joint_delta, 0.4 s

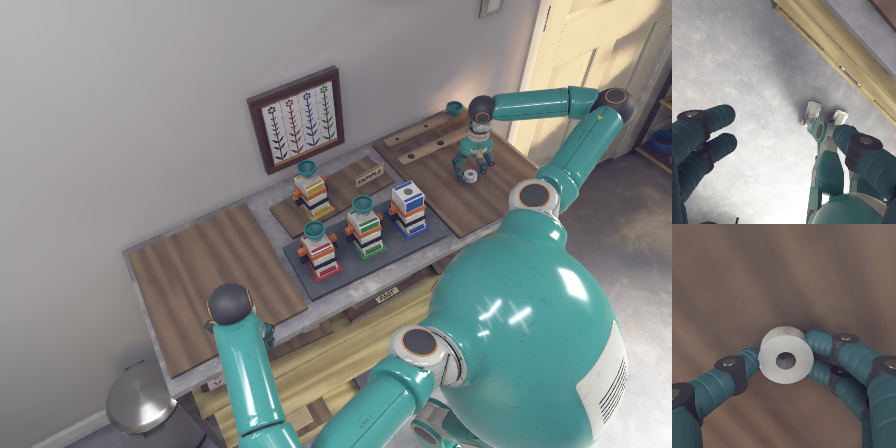R joints 112 124 -88 131 103 -81 -12, 334 -421 39, 0 0 -100, 73 68 0, 29, tips 0 -24 145, 12 23 147, -12 23 147. L joints 112 121 -60 120 -62 104 -42, 338 416 181, 0 0 -100, 28 -96 0, 70, tips 0 45 145, 12 -43 147, -12 -43 147. Torso joints 375. Base. Camera -110 589 1117, 46 -45 -77, -76 -64 -8

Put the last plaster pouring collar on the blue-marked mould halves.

R519491546494535450516485t500515495i500488497m500488497 L500500500500500500500501t500501500i500500500m500500500 B500500500
